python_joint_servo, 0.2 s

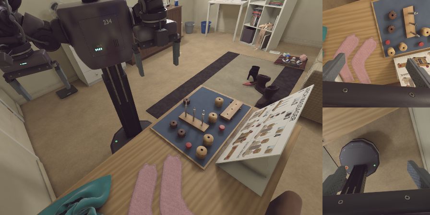R joints -11 133 37 127 -75 44 152, 365 -247 398, 0 0 -100, 0 -100 0, 110. L joints 138 18 -119 86 -84 46 149, 499 107 437, 0 0 -100, 0 100 0, 110. Torso joints 774. Base. Camera 901 -57 662, -68 26 -68, 43 90 -9
right.servo_j([-0.199, 2.323, 0.649, 2.220, -1.306, 0.772, 2.659])
right.gripper.move(0.110)
left.servo_j([2.417, 0.314, -2.081, 1.503, -1.463, 0.799, 2.592])
left.gripper.move(0.110)
torso.move(0.774)
base.move(0.000, 0.000, 0.000)

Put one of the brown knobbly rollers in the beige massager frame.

right.servo_j([-0.204, 2.322, 0.641, 2.211, -1.305, 0.768, 2.649])
left.servo_j([2.411, 0.301, -2.084, 1.488, -1.462, 0.803, 2.588])
